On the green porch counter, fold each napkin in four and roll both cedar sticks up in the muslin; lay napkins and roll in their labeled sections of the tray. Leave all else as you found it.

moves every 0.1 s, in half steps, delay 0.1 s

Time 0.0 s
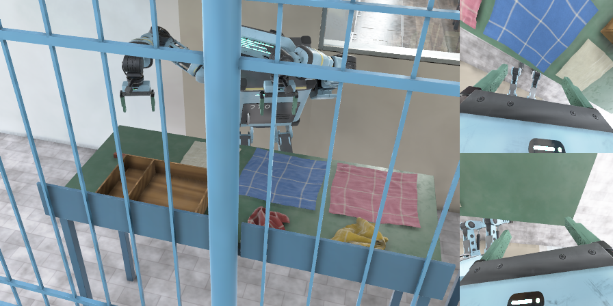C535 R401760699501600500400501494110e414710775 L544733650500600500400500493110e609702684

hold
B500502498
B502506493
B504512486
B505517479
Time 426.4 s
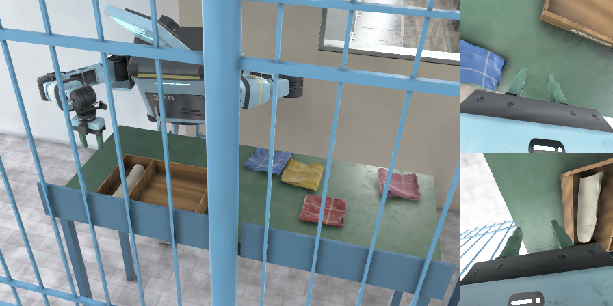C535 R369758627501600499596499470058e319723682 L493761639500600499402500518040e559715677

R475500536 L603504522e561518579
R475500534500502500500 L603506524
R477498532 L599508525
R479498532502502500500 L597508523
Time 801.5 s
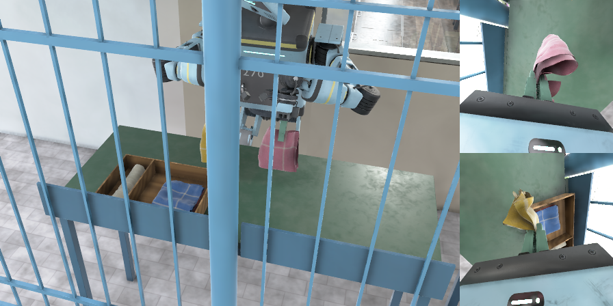C535 R488733616488590459476457413003e434702683 L542732601488590458524544587004e618711641

B514466500
B513467500
B513469500
B513471499
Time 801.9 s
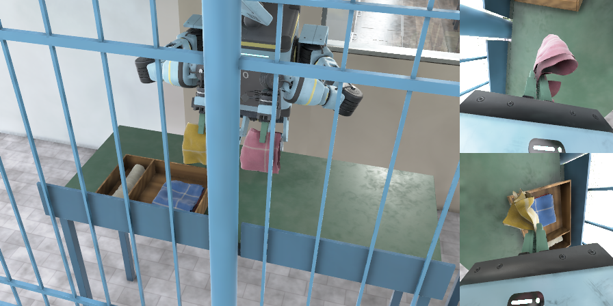C535 R472733614488590459476457413003e418702681 L526732599488590458524544587004e602711639

B512472499
B511474500
B510476500
B509478500
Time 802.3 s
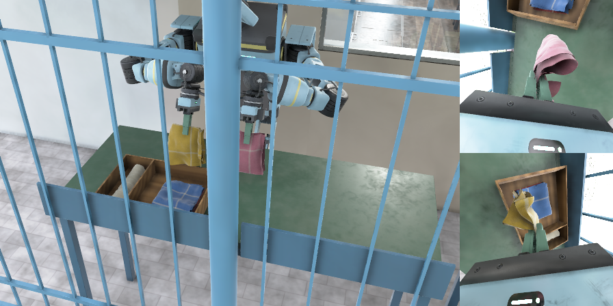C535 R458733612488590459476457413003e405702680 L512732597488590458524544587004e589711637

B508479500
B508481500
B507484500
B506486500
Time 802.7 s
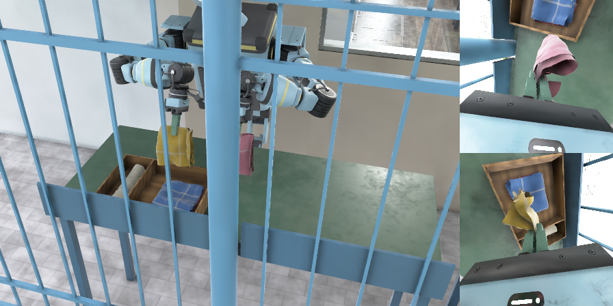C535 R449733611488590459476457413003e395702678 L503732597488590458524544587004e579711636

B505488500
B504490500
B503493500
B502495500
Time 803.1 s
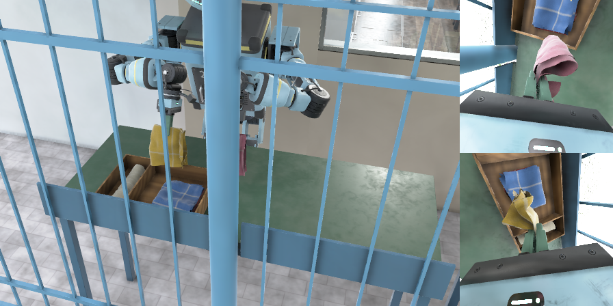C535 R443733610488590459476457413003e389702678 L497732596488590458524544587004e573711635

hold
hold
hold
hold
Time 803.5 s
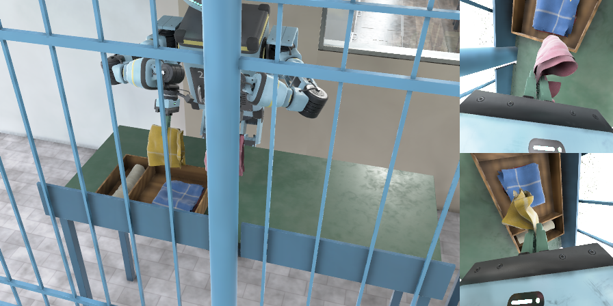C535 R442733610488590459476457413003e388702678 L495732596488590458524544587004e572711635

hold
hold
hold
hold
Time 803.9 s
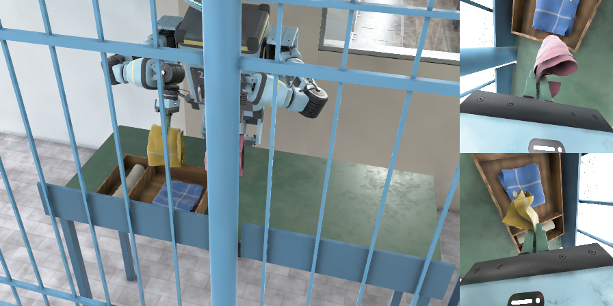C535 R442733610488590459476457413003e388702678 L496732596488590458524544587004e572711635

hold
hold
hold
hold
R506500485496502501500 L523500494
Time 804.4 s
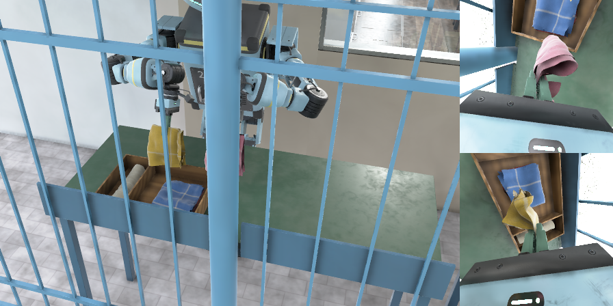C535 R442733610488590459476457413003e388702678 L496732596488590458524544587004e572711635

R513500468494502501500 L547500489
R520502458492502503500 L558500485
R517504455490504504500 L556500485
R515506453488504504500 L551500488
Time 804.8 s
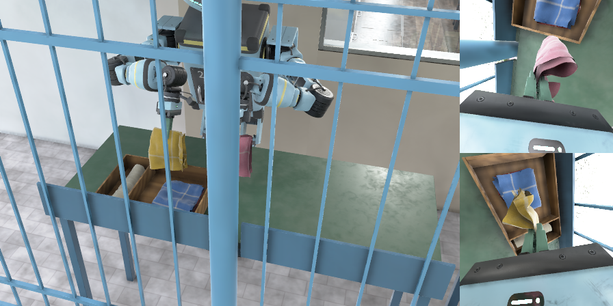C535 R444733605487589456475454415003e392702675 L504732594488590458524544587004e579712637

R514508449488504502500 L545500489
R514512447488504504500 L531500491
R512516448488504504500 L515500496
R509520452488504504500
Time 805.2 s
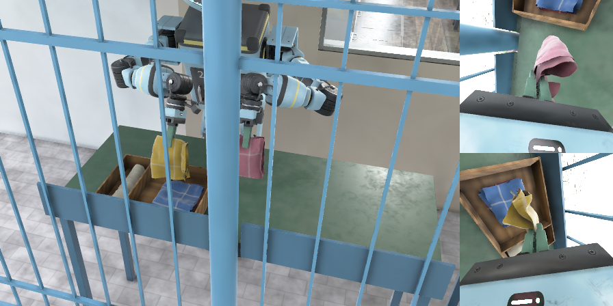C535 R447735594483585450474447420003e400702672 L513732591488590458524544587004e586712640

R505526455488504504500 L500500500
R506530459490504504500
R504530463490504504500
R503528467490502504500
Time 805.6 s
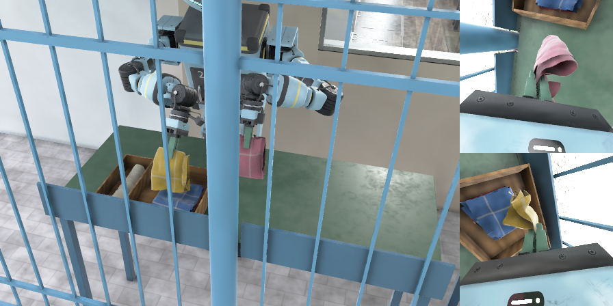C535 R449740584479580444473440425003e407705669 L514732591488590458524544587004e587712640

R500528472492502501500
R499516484496502501500
R499504496
hold
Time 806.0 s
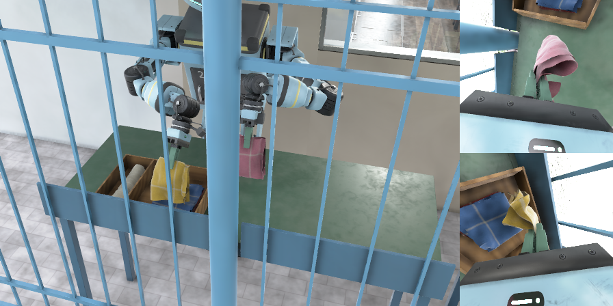C535 R449746578477577440472436428003e411708668 L514732591488590458524544587004e587712640

hold
hold
hold
hold
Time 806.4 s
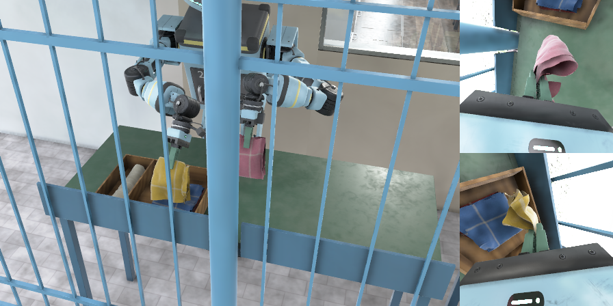C535 R449746578477577440472436428003e411708668 L514732591488590458524544587004e587712640

R500500500
hold
hold
hold
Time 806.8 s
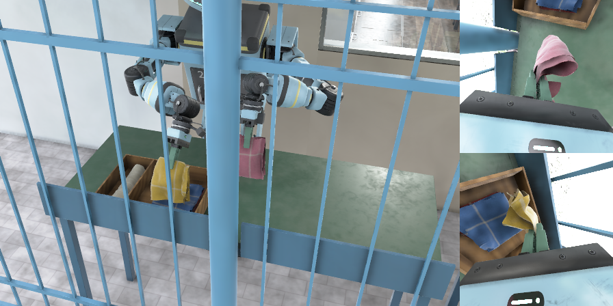C535 R449746578477577440472436428003e411708668 L514732591488590458524544587004e587712640

hold
R497508492
R494516485
R494520485
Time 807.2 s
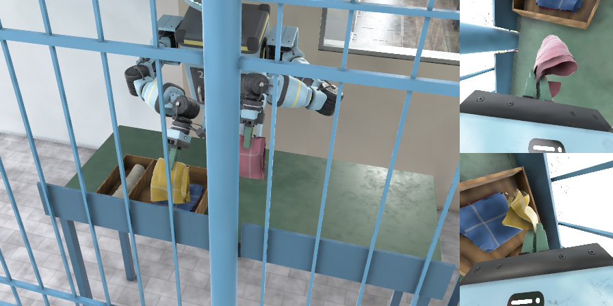C535 R449747577477577440472436428003e411708668 L514732591488590458524544587004e587712640

R494518489
R497518492
R500516498498500500500
R503514508
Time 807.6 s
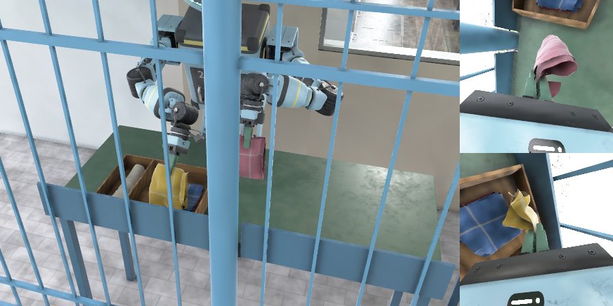C535 R448751575477577440472436428003e413710668 L514732591488590458524544587004e587712640

R505512517498500500500e485502504
R506512525
R509512531498500500500
R509516531
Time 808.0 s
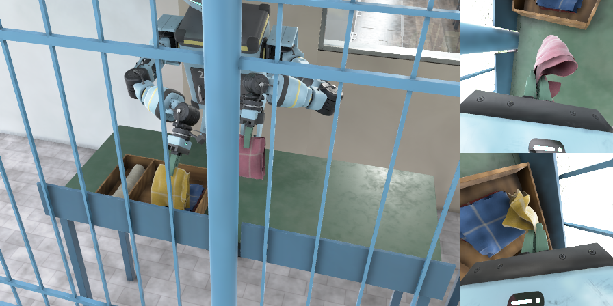C535 R449753579477576439472435429003e410711669 L514732591488590458524544587004e587712640

R506514525
R507514521
R507514521498500502500
R505514519
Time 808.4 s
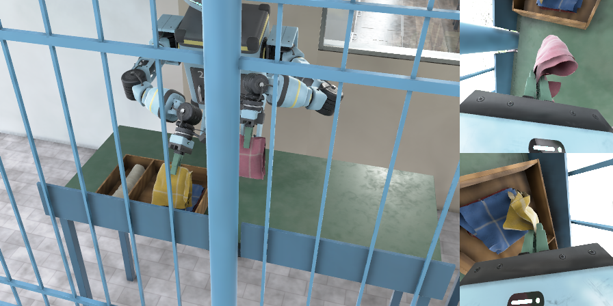C535 R451757584476575439473434430003e407714670 L514732591488590458524544587004e587712640

R505512517
R504510515
R504510514
R501506508
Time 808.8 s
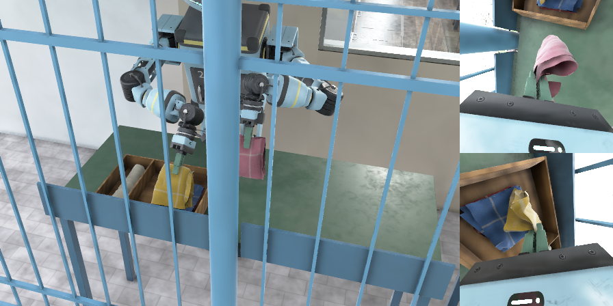C535 R452759588476575438473434430003e405716671 L514732591488590458524544587004e587712640

hold
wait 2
R500500500498500500500
R503504504500500500500
R504510510506500497500
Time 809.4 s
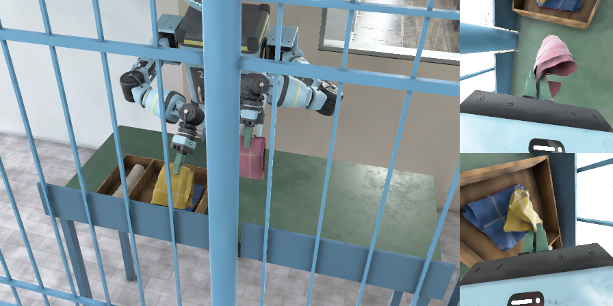C535 R452760589476574438473433431003e405716671 L514732591488590458524544587004e587712640

R504516514510500496500
R502520516512500496500
R504524515511500494500
R504526515513502494500
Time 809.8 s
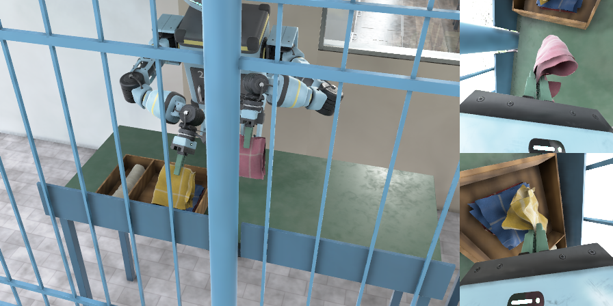C535 R453763591477578442472438427003e405717672 L514732591488590458524544587004e587712640

R505528517515500494500
R504526515515500494500
R504524514513500494500e502502500
R504522512512500496500
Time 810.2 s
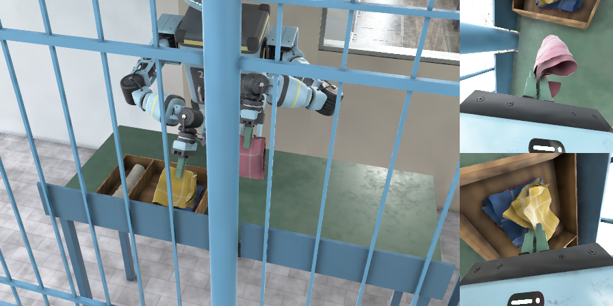C535 R454768595481585451469447421003e405720672 L514732591488590458524544587004e587712640

R501514508508500497500
R501508504
R500502500502500500500
R500500500
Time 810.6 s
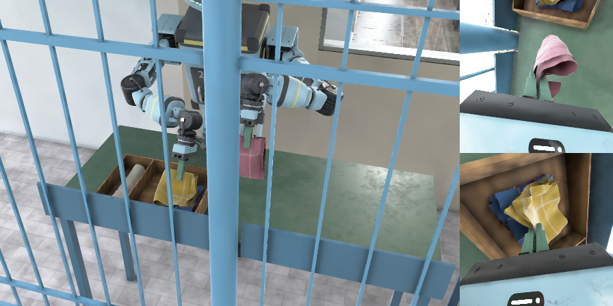C535 R454772597483588456468453418003e405720672 L514732591488590458524544587004e587712640

hold
hold
hold
R501506504496500501500
R504514510492500503500
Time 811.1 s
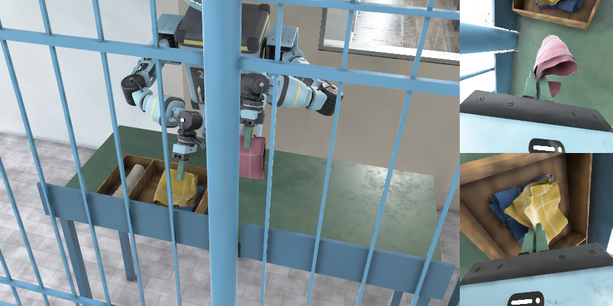C535 R454772597483588456468453418003e406720672 L514732591488590458524544587004e587712640

R504522512490500504500
R504522512488500504500
R504520512488500504500
R504518512490500504500
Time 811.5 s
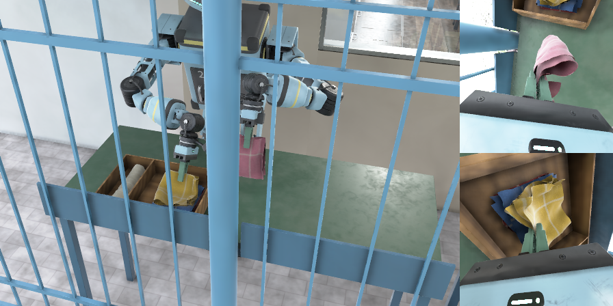C535 R455775599481585450469447421003e404723673 L514732591488590458524544587004e587712640

hold
hold
R500500500
hold
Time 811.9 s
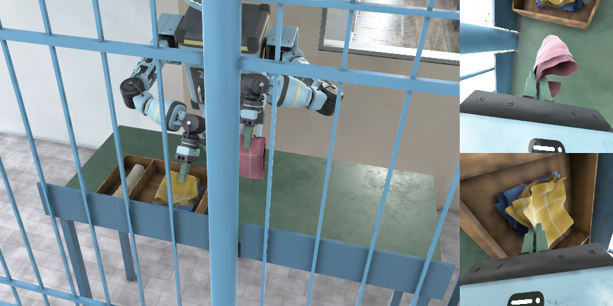C535 R455778600480582447470443424003e403725674 L514732591488590458524544587004e587712640

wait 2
R499498496500500500510
R497496492500500502520
R496494490
R497494492500500500509
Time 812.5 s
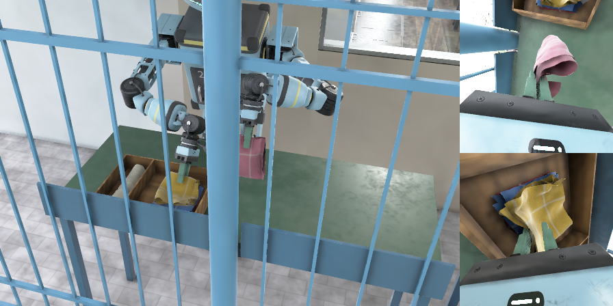C535 R455777599479582447470443424023e404725674 L514732591488590458524544587004e587712640

R497492492
R495492493
R497496494
hold
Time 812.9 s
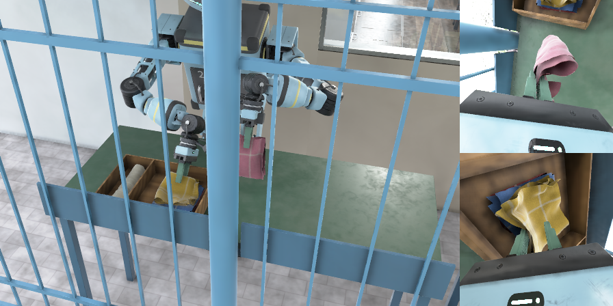C535 R454776598479582447470443424032e404724673 L514732591488590458524544587004e587712640

hold
hold
R503492506
R506484511
R506478515
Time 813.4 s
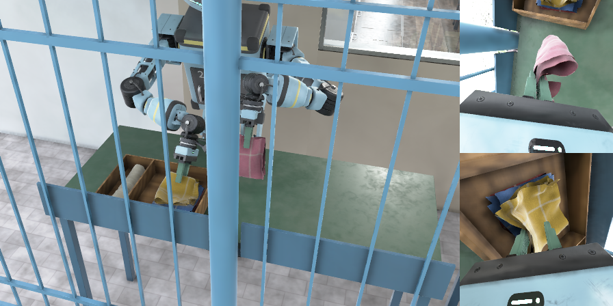C535 R454775598479582447470443424032e404724673 L514732591488590458524544587004e587712640

R507476519
R507476519
R507478517
R504480515
